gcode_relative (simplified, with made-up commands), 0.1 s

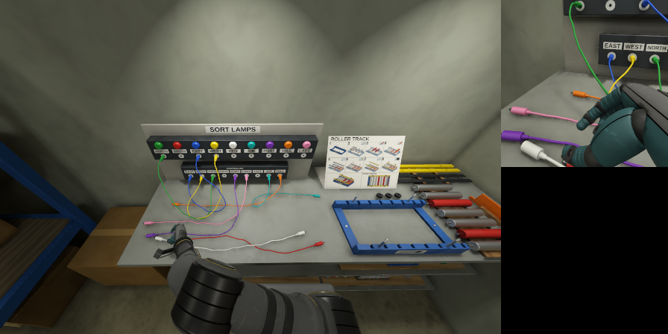R 353 489 69, 15 72 -68, 99 -7 14, 12, tips 13 22 104, 13 57 105, 5 36 62. Base. Head 0 42. Camera 23 160 740, 75 0 -66, 0 -100 0

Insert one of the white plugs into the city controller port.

G91 G1 X-3.6 Y5.7 Z-4.7 A1.8 B1.4 C-1.4 S12.8
